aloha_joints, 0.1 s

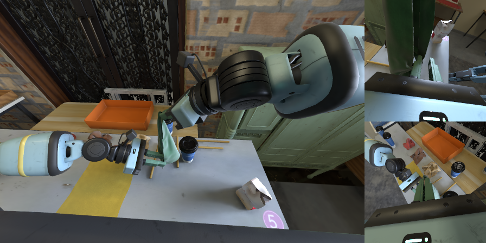R joints 131 29 -95 124 76 -43 44, 412 64 403, 33 69 -64, 90 -43 0, 2. L joints 98 62 -106 127 118 -18 -54, 374 91 207, 10 -88 -47, -99 -12 0, 18. Torso joints 461. Base. Head 3 45. Camera 161 4 630, 71 4 -71, 5 -100 0
[1.713, 1.088, -1.841, 2.214, 2.060, -0.311, -0.943, 0.16, 2.286, 0.508, -1.660, 2.159, 1.322, -0.744, 0.773, 0.02, 0.461, 0.000, 0.000, 0.000, 0.054, 0.786]

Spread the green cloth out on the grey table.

[1.734, 1.062, -1.872, 2.211, 2.042, -0.285, -0.918, 0.12, 2.289, 0.507, -1.659, 2.159, 1.324, -0.746, 0.774, 0.05, 0.460, 0.000, 0.000, 0.000, 0.054, 0.786]
